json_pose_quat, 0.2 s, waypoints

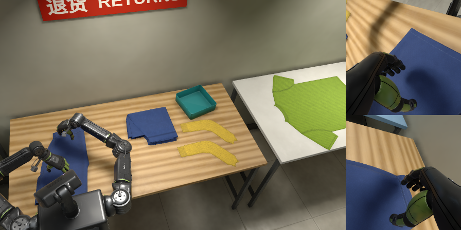R 606 -4 122, 0 1 -100, 69 73 0, 69, tips 15 5 124, 21 89 125, 4 89 125, -13 89 122, -27 90 109. L 394 78 84, 9 18 -98, 36 91 20, 69, tips 15 -5 124, 21 -89 125, 4 -89 125, -13 -89 122, -28 -92 108. Base. Camera -597 -155 1673, 59 -26 -77, -32 -95 8
{"right": {"position": [0.606, -0.004, 0.122], "rotation": [0.003, -0.371, -0.929, -0.004], "gripper": 0.069, "thumb": [0.015, 0.005, 0.124], "index": [0.021, 0.089, 0.125], "middle": [0.004, 0.089, 0.125], "ring": [-0.013, 0.089, 0.122], "little": [-0.027, 0.090, 0.109]}, "left": {"position": [0.394, 0.078, 0.084], "rotation": [0.029, 0.187, 0.977, 0.099], "gripper": 0.069, "thumb": [0.015, -0.005, 0.124], "index": [0.021, -0.089, 0.125], "middle": [0.004, -0.089, 0.125], "ring": [-0.013, -0.089, 0.122], "little": [-0.028, -0.092, 0.108]}, "base": [0.000, 0.000, 0.000]}

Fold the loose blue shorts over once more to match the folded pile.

{"right": {"position": [0.608, -0.011, 0.122], "rotation": [0.006, -0.379, -0.925, -0.004], "gripper": 0.067, "thumb": [0.015, 0.006, 0.124], "index": [0.021, 0.088, 0.125], "little": [-0.028, 0.091, 0.109]}, "left": {"position": [0.405, 0.079, 0.089], "rotation": [0.026, 0.146, 0.985, 0.090], "gripper": 0.068, "index": [0.021, -0.090, 0.125], "little": [-0.027, -0.090, 0.109]}}
